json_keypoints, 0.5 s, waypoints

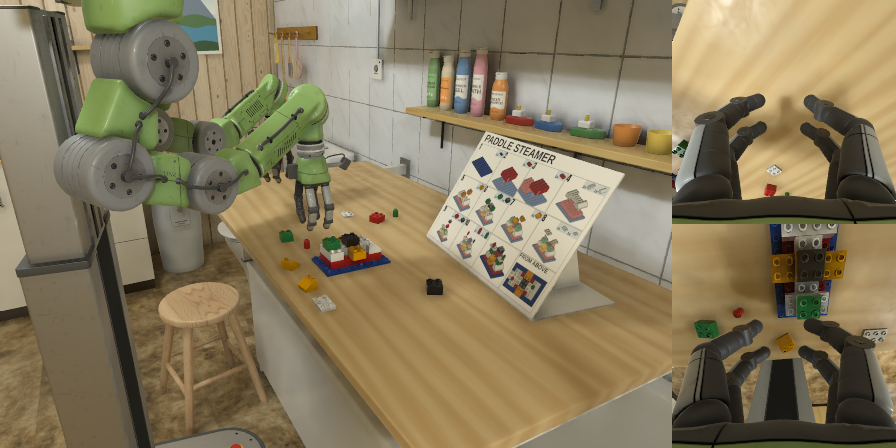R 375 23 966, 1 0 -100, 10 -100 0, 45, tips 18 -31 147, 18 30 146, -18 25 146, -18 -25 146. L 371 456 956, 0 0 -100, 63 78 0, 42, tips 19 29 147, 18 -29 147, -18 -29 147, -18 29 146. Base. Camera 132 -988 1360, 26 89 -36, 96 -29 -2
{"right": {"points": [374.0, 23.6, 1085.7, 371.9, 55.7, 965.6, 378.2, -8.9, 965.8], "thumb": [17.9, -30.9, 146.5], "index": [18.4, 30.0, 146.3], "middle": [-18.4, 25.3, 146.3], "ring": [-18.4, -25.3, 146.5]}, "left": {"points": [370.9, 456.1, 1076.0, 390.5, 480.2, 956.0, 351.5, 431.6, 956.0], "thumb": [18.7, 29.2, 146.9], "index": [18.4, -29.0, 146.9], "middle": [-18.4, -28.9, 146.8], "ring": [-18.4, 28.8, 146.4]}, "base": [0.0, 0.0, 0.000]}

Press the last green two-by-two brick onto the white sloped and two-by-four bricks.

{"right": {"points": [328.4, 150.0, 1059.0, 328.1, 181.2, 939.0, 329.2, 118.7, 939.1], "thumb": [18.1, -29.2, 146.6], "index": [18.4, 29.6, 146.1], "middle": [-18.4, 28.7, 146.7], "ring": [-18.4, -29.3, 146.8]}, "left": {"points": [371.0, 456.9, 1075.4, 390.6, 480.9, 955.4, 351.6, 432.2, 955.5], "thumb": [18.7, 29.3, 146.9], "index": [18.4, -29.3, 147.0], "middle": [-18.4, -29.3, 146.9], "ring": [-18.4, 28.9, 146.3]}, "base": [-0.7, -0.2, 0.000]}
